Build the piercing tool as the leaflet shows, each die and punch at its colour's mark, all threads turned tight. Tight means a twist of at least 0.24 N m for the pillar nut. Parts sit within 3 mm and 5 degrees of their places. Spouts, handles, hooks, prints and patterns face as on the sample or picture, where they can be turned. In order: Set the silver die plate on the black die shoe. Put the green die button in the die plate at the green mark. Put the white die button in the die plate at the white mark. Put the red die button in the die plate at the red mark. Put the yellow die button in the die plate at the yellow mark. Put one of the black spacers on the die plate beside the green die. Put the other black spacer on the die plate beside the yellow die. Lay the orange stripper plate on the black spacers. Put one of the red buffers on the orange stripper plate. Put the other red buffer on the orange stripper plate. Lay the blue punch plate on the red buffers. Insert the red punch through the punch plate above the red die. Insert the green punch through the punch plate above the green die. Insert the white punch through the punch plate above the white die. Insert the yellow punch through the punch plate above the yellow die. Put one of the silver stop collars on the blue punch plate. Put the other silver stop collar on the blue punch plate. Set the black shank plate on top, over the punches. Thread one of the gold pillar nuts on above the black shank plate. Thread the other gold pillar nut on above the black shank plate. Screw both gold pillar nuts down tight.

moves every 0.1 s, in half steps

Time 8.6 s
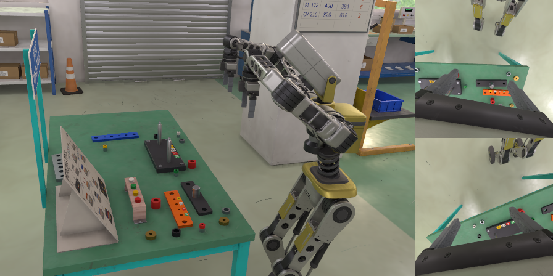C523 R527629716500600500513500401110e588594750 L542625623500600500513500401110e564585556

hold
hold
R502502504500502500500
R503502507500504500500
R506504513498506501500
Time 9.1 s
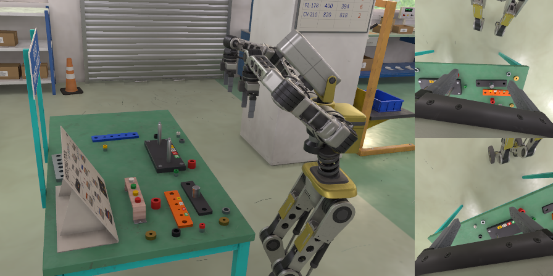C523 R528629717500600500512500401110e588595750 L542625623500600500513500401110e564585556

R508508516496508502500e515510508
R509512520496510500500e518510509
R510514522496512500500e519514511
R513518523496514500500e520522515
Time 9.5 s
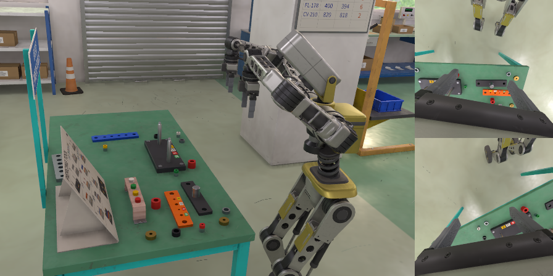C523 R530632722499600496503496400110e592598753 L542625623500600500513500401110e564585556

R513520523493514499500e520526515
R514524520493514499500e519530516
R513530518493514499500e519536516
R512534512490514498500e516538515
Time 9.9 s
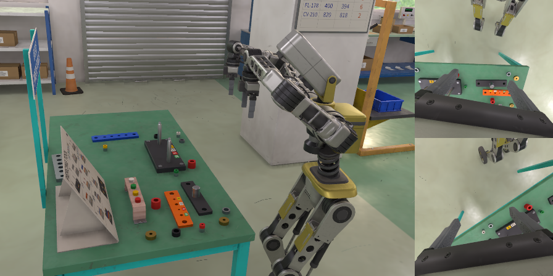C523 R533638726499600491492491401110e596604756 L542625623500600500513500401110e564585556

R512536506488512497500e513542514
R508538498489510496500e506546513
R506542490489508496500e498550510
R502542481489506496500e493552508
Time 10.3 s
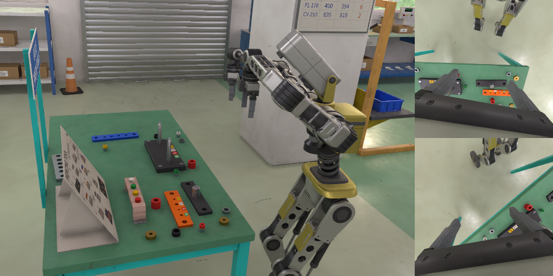C523 R535646725501598482485482403110e598615759 L542625623500600500513500401110e564584555

R500540471489502496500e487546504
R496538464489500496500e479546503
R494534456491498495500e472546498
R492530451494494496500e464540495 Le500498500
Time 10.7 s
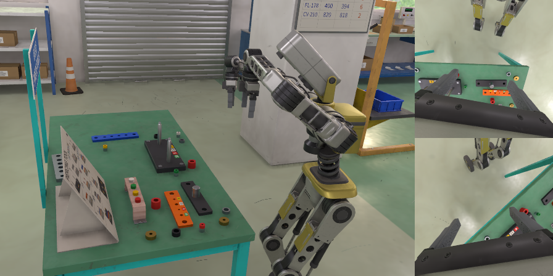C523 R534654716504597475485476404110e594625759 L542625623500600500513500401110e564585556

R489526445496492497500e459534493
R489520441497490499500e455528490
R491518440500488500500e454518487
R492512442503488501500e453510485
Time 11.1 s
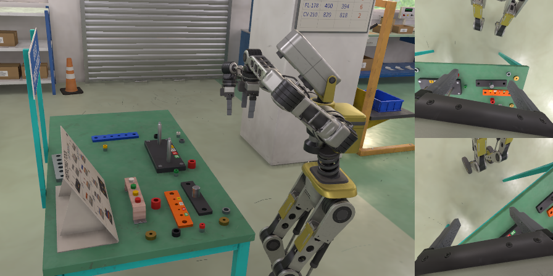C523 R531658704506597475492475403110e585631757 L542625623500600500513500401110e564584556

R493506444505488502500e451504481
R495502447507488501500e450496479
R495502452510488502500e452488479
R494500456511488504500e457484480
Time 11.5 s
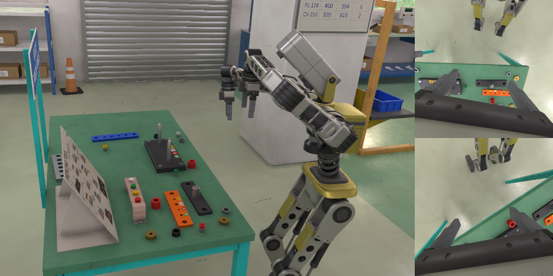C523 R530659693507598482502482402110e574630753 L542625623500600500513500401110e564584556

R497498461512490506500e462480481
R500496467512492506500e468480484
R500496473512492506500e472478483 Le500498500
R499496479512492506500e476476483
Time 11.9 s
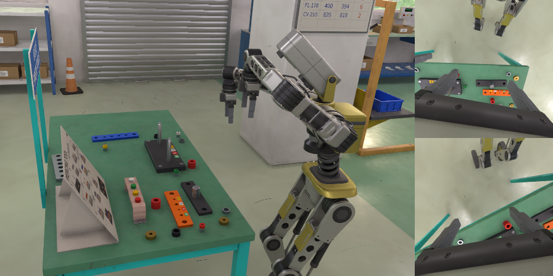C523 R530658686504600491509491401110e567626749 L542625623500600500513500401110e564584556

R499496483512494506500e480480485
R500496487509496505500e486482489
R499496489508496503500e489480492
R498496492506496504500
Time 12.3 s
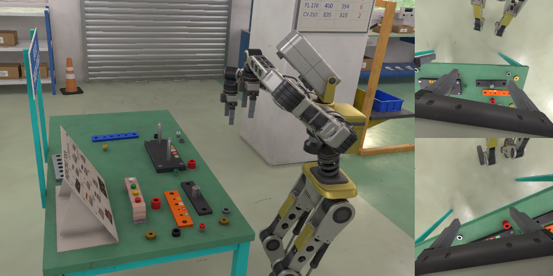C523 R530657683501600498512498401110e563621746 L542625623500600500513500401110e564585556

R500498496504498503500
R501500497503500501500
R500500500
hold
hold
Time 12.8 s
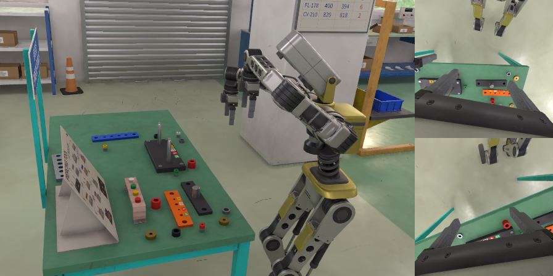C523 R530657683500600500513500401110e562621745 L542625623500600500513500401110e564585556

hold
B500500497
B500500488
B500500476
B500500463
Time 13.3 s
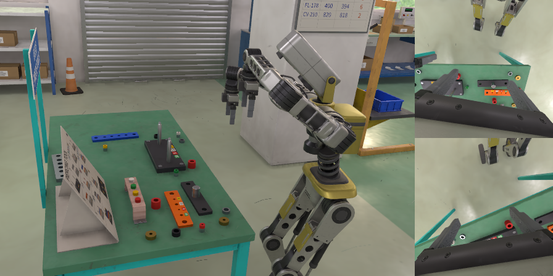C523 R532657686500600500509500400110e566621747 L542625626500600500510500400110e562585558

R501500502 B500500452
R501500502 L501500502 B500500442
R501500502 B500500434
B500500428
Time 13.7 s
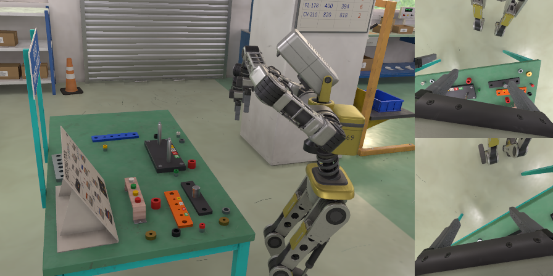C523 R542657702500600500492500400110e586621756 L542625640500600500493500400110e550585570

L501500502 B500500424
B500500423
B500500425
B500500428
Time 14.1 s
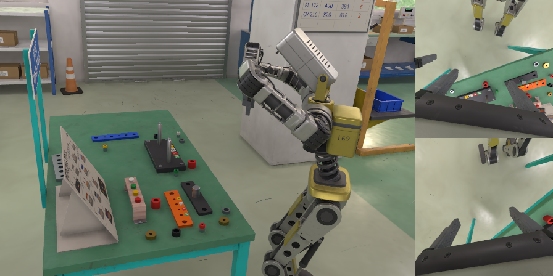C523 R560657719500600500470500405110e615621762 L546625660500600500471500404110e538585589

B500500433
B500500441
B500500451
B500500462
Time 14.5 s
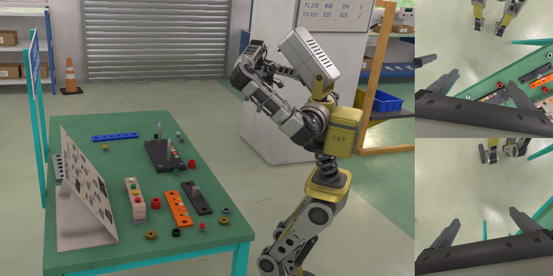C523 R577657730500600500453500412110e639621762 L552625674500600500454500411110e532585606

L497500499 B500500474
B500500486
R497500499 B503500496
L499500498 B512500501
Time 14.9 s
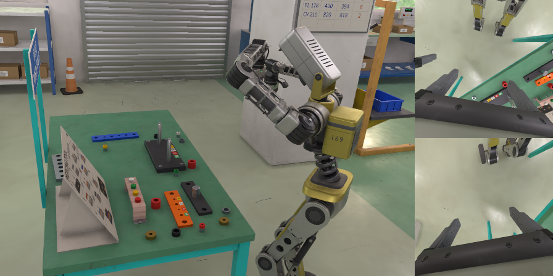C523 R582657732500600500449500414110e645621761 L554625678500600500449500414110e530585611

B523500501
B535500500
B545500500
B554500500
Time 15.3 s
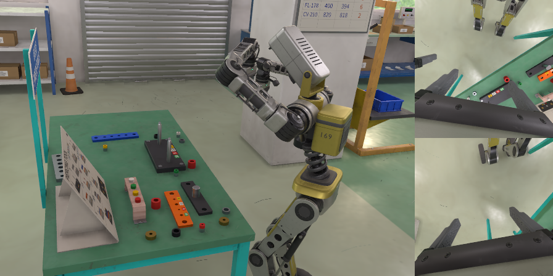C523 R569657739500600500449500414110e633621768 L542625684500600500449500414110e518585618

B560500500
B564500500
B566500500
B566500499
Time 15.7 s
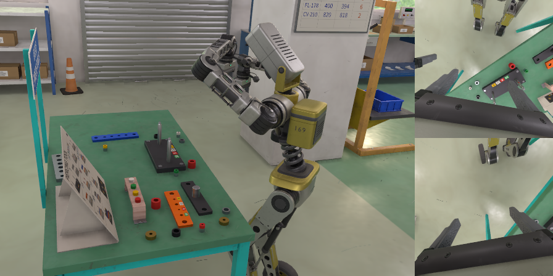C523 R546657753500600500449500414110e609621782 L519625698500600500450500414110e495585631

B563500499
B559500500
B552500501
B544500500
